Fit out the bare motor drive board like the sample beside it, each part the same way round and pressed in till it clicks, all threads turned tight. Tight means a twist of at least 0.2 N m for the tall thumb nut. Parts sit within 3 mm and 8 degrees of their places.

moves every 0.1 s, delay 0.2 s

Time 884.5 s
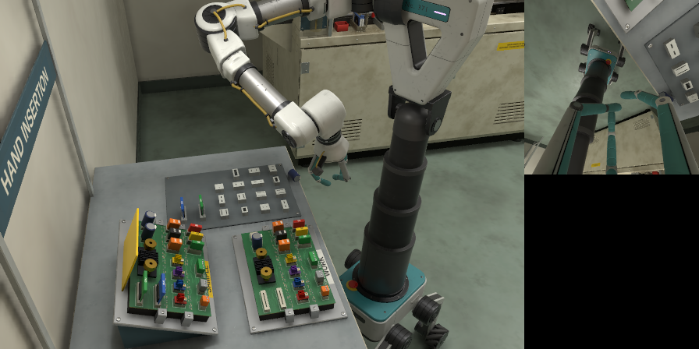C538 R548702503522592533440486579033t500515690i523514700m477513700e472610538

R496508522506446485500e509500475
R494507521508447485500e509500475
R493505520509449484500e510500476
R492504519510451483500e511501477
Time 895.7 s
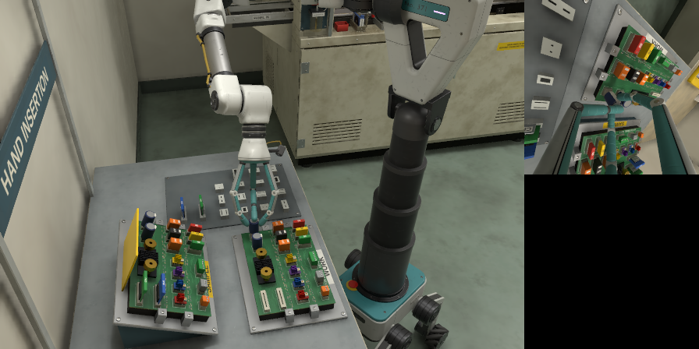C538 R492704468499585447507448415025t500519687i515509700m483509701e468596577

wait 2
R502500499
R503502499
R503503499
R502503500
R502502500
R502502500
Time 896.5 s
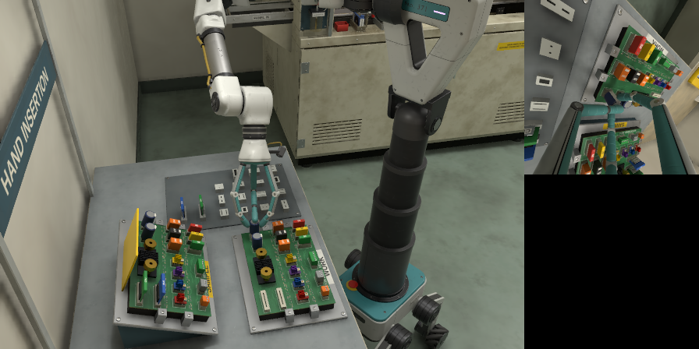C538 R493705467499585447507448415025t500519687i515509700m483509701e468596577

R502503500
R502504500
R501505500
R501505500
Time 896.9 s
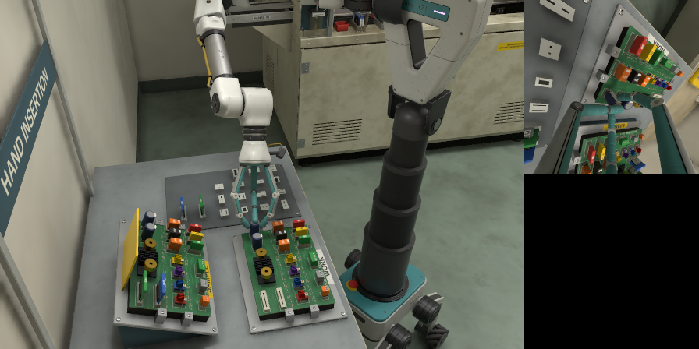C538 R493706467499585447507447415026t500519687i515510700m483510701e468597577

R501506500
R502507501
R502506501
hold
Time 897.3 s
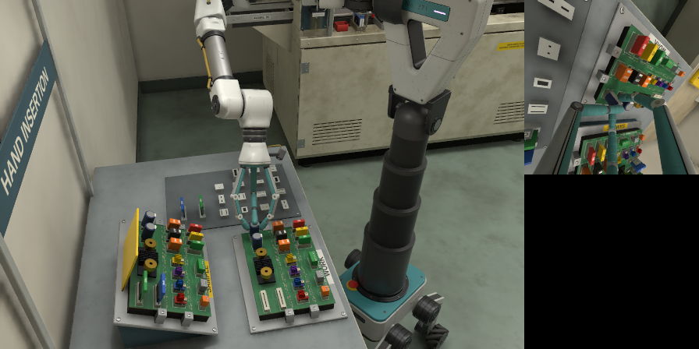C538 R492707467499585447507447416027t500519687i515512700m483512701e468597576

Rt500498502
Rt500497502
Rt500496503
Rt500495503i489496497
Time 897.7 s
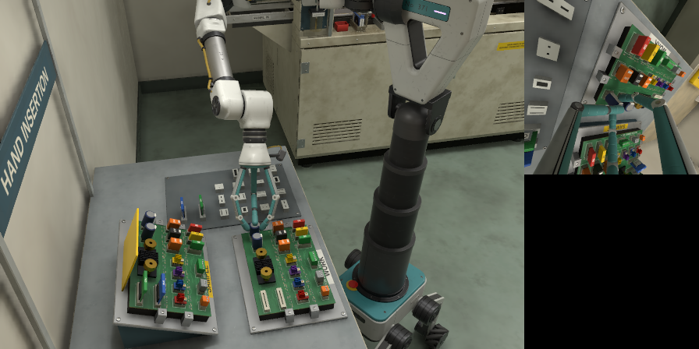C538 R493707467499585447507447416028t500520686i515513701m483513701e468598576

Rt500494503i506503500m494504500
Ri505503500
Rt500493504i505503499
Rt500491505i504503500
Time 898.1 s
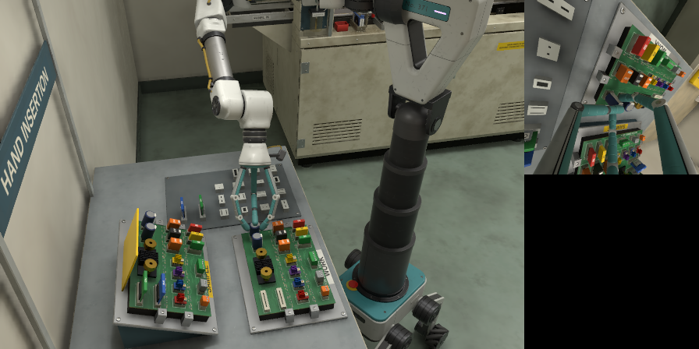C538 R493707467499585447507447416031t500520686i517514700m481514701e468598576

Ri502501500m501499500
hold
Ri499499500
hold
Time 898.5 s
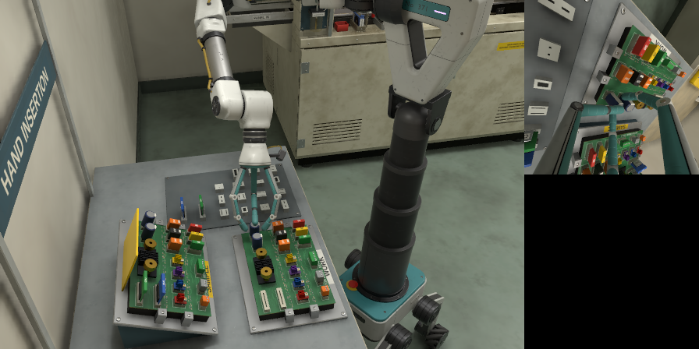C538 R493707467499585447507447415037t500520686i522516700m478516701e468598576

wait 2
R501505501t500491506
R501507501t500491507
R501508502t500490507
R501509502t500488508
Rt500485509
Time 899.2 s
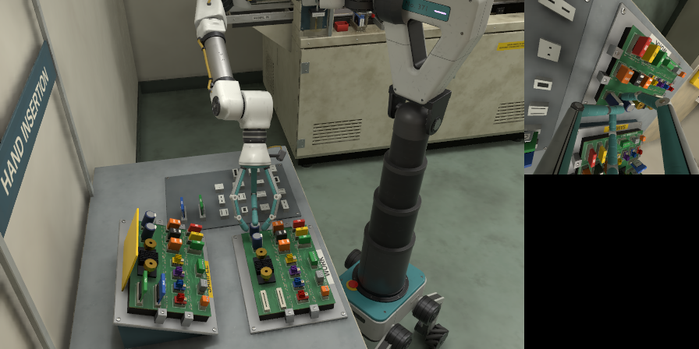C538 R493707468499585447507447416037t500521686i521516700m478515701e468598576

Rt500484509
Rt500483509
R502506500501500500500t500481509
Rt500480509
Rt500480509
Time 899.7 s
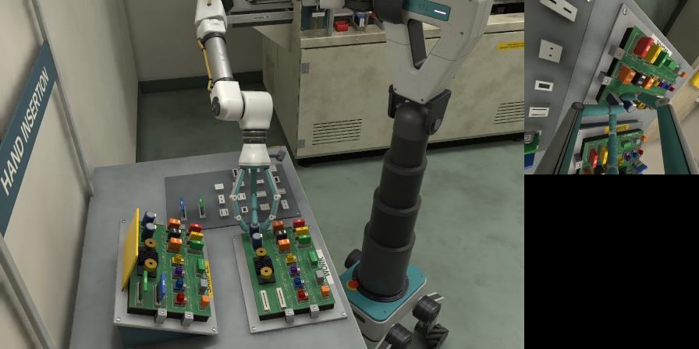C538 R492708468499584446507447416036t500521687i521516700m478515701e468598577

R502505501
R502500501t500482509
R501491504501501499500t500483509
R501479509502504498500t500486508
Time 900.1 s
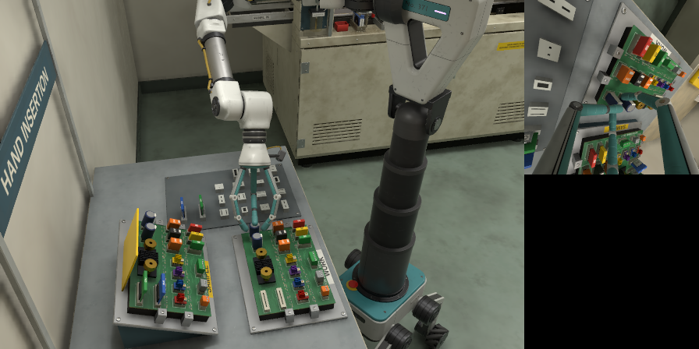C538 R493708468499584446507446416034t500518687i521516700m478515701e468598577

R500476512502510494500t500492506e503487519
R497481511503518490500t500504500
R495489508503524485500t500513494i501499500m500499500
R492495506504529483500t500511493m499499499
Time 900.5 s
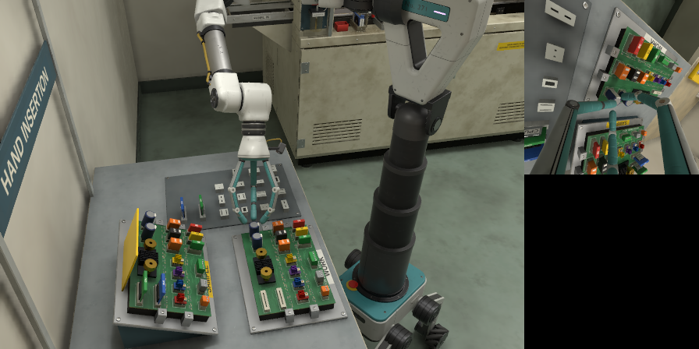C538 R492702470499585448500448415026t500505695i521516700m478515701e469596580

R492498505504531482500t500506495i502498500m499499499
R492498506504531483500m499499499
R492498505504532483500t500501499i501499499
R492499506504532483500e501501506
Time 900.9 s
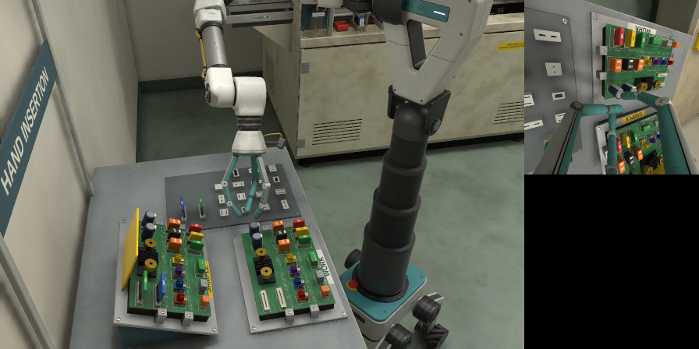C538 R489701472499588452464455418035t500519687i522514700m478514700e469596583

R492499505504533484500
R492499505504533484500
R492499505504533484500
R492499506504533485500
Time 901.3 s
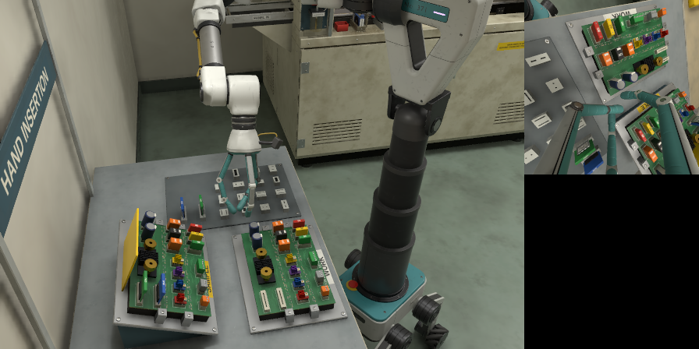C538 R486701474499590456431468436035t500519687i523513699m477513700e469596584

R492499506504533485500
R492499505504533486500
R492499505504533486500
R492499505504534487500e500499502
